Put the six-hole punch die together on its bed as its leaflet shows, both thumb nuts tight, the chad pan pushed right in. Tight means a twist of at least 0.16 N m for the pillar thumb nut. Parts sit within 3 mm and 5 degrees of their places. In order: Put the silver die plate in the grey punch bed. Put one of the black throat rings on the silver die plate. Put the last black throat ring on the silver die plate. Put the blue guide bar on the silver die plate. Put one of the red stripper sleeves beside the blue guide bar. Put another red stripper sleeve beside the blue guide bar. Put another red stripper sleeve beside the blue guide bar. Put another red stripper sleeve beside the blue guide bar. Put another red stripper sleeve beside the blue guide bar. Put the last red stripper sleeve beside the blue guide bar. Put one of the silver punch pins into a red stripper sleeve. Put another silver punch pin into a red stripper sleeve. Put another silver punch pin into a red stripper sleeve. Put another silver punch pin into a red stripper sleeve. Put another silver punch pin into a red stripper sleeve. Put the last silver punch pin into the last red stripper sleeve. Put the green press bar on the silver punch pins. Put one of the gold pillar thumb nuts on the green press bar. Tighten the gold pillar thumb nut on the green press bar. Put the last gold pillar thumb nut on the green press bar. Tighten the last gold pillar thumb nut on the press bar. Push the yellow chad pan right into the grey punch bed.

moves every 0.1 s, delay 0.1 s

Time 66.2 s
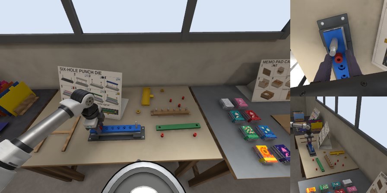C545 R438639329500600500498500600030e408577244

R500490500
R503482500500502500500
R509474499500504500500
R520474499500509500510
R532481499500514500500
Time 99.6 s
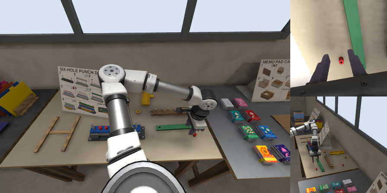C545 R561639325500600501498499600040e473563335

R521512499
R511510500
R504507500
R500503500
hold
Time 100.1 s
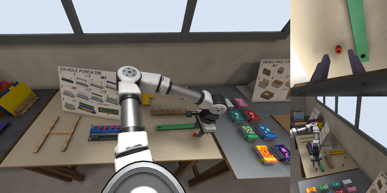C545 R571644325500600501498499600040e484567338

hold
R500500500
R500503500
R500509501
R500514501
R501518500
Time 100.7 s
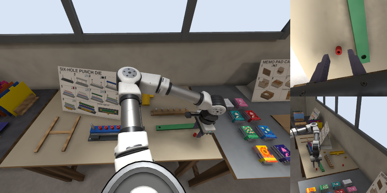C545 R571646325500600501498499600040e484568338

R501517500
R500513500
R500507500
hold
hold
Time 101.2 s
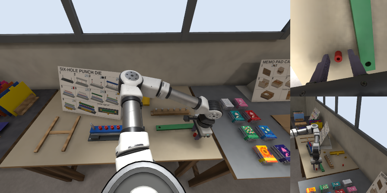C545 R571654325500600501498499600040e485572339

R500500500500500500460
hold
hold
hold
hold
hold
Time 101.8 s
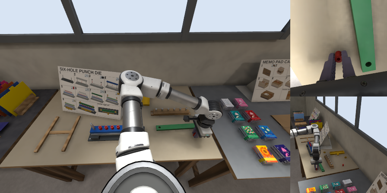C545 R572654325500600501498499600014e485572339

hold
hold
R500493500
R497485501
R485479501
R470476501
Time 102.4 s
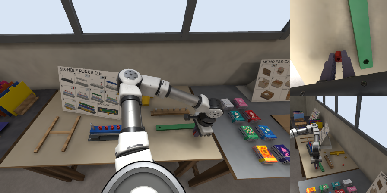C545 R570650325500600501498499600014e484570338

R458477501
R452479501
R450480501
R449481501
R449481501e449491467
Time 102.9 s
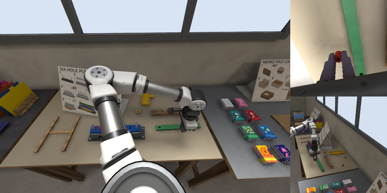C545 R547638326501600501498499600014e461562330

R449481502e452495464
R449481502
R449481502
R450481501
R450481501
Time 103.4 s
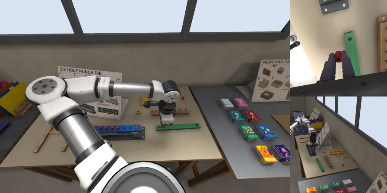C545 R520628328500600501498499600014e434558310

R449481502
R449482502
R449486502
R448491502
R450503502
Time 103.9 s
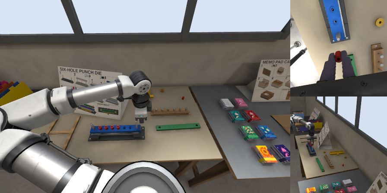C545 R492619329500600501499499600014e417558283

R453516502
R462525501
R471528501
R483526501
R493522500
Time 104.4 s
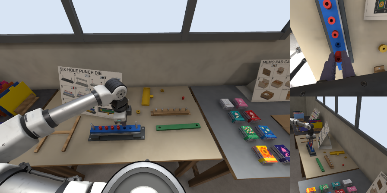C545 R471629330500600500498500600014e410567264

R498515500
R499509500
R500505500
R501504500
R501504500
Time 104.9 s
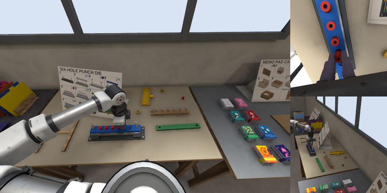C545 R470635330499600500498500600014e409570263

R500503500
R500502500
hold
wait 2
R500501500
R500502500
